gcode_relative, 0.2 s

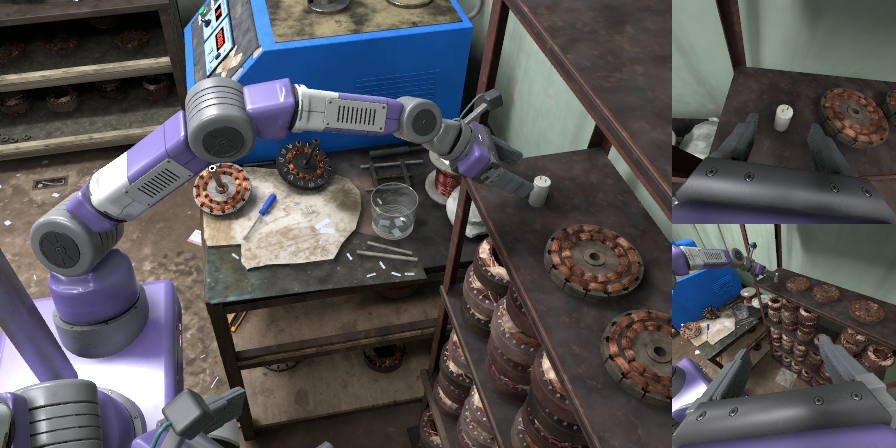R 308 -331 639, 67 53 -52, 68 -72 13, 94. L 768 145 443, 83 -12 -54, -15 -99 0, 70. Camera 326 -591 1182, 11 67 -73, 98 -18 -2

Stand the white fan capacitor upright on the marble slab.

T2 G91 G1 X20.4 Y-2.8 Z-14.5
